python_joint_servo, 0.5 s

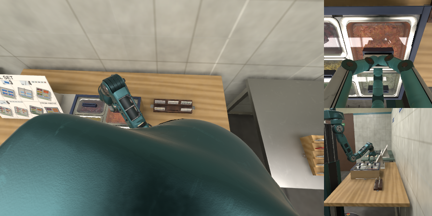R joints -63 16 111 16 -91 163, 234 384 186, -5 -2 -100, -6 -100 3, 1, tips 0 -7 152, 7 4 152, -10 6 153. Torso joints 775. Base. Camera 82 29 846, 35 20 -91, 49 -87 0
arm.servo_j([-1.101, 0.275, 1.936, 0.287, -1.591, 2.848])
arm.gripper.move(0.001)
arm.move_thumb(0.000, -0.007, 0.152)
arm.move_index(0.007, 0.004, 0.152)
arm.move_middle(-0.010, 0.006, 0.153)
torso.move(0.775)
base.move(0.000, 0.000, 0.000)

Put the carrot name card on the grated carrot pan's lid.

arm.servo_j([-1.052, 0.245, 1.946, 0.383, -1.551, 2.829])
arm.gripper.move(0.000)
arm.move_thumb(0.000, -0.001, 0.149)
arm.move_index(-0.004, -0.002, 0.146)
arm.move_middle(0.004, -0.003, 0.145)
